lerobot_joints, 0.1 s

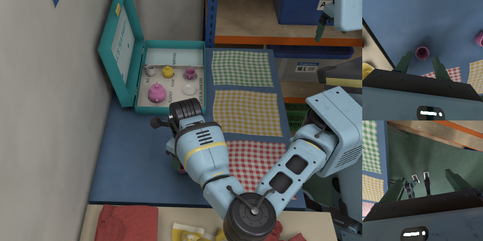R joints 141 36 -85 108 -74 99 -106, 478 -140 166, 0 0 -100, 0 -100 0, 110. L joints 128 119 -86 125 92 -92 38, 274 557 63, 5 1 -100, 53 -85 2, 55. Torso joints 256. Base. Camera -296 833 948, 60 -28 -75, -43 -90 0
{"right_j1.pos": 141.1, "right_j2.pos": 35.8, "right_j3.pos": -85.4, "right_j4.pos": 107.9, "right_j5.pos": -74.2, "right_j6.pos": 98.7, "right_j7.pos": -106.2, "right_grip.pos": 100, "left_j1.pos": 128.1, "left_j2.pos": 118.7, "left_j3.pos": -85.7, "left_j4.pos": 124.9, "left_j5.pos": 91.6, "left_j6.pos": -92.5, "left_j7.pos": 38.2, "left_grip.pos": 50, "t1.pos": 256.3, "forward.pos": 0.0, "left.pos": 0.0, "turn_left.pos": 0.0}

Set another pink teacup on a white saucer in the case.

{"right_j1.pos": 141.1, "right_j2.pos": 35.8, "right_j3.pos": -85.5, "right_j4.pos": 107.9, "right_j5.pos": -74.2, "right_j6.pos": 98.7, "right_j7.pos": -106.2, "right_grip.pos": 100, "left_j1.pos": 127.9, "left_j2.pos": 118.7, "left_j3.pos": -86.0, "left_j4.pos": 124.9, "left_j5.pos": 91.4, "left_j6.pos": -92.1, "left_j7.pos": 38.2, "left_grip.pos": 50, "t1.pos": 256.4, "forward.pos": 0.0, "left.pos": 0.0, "turn_left.pos": 0.0}
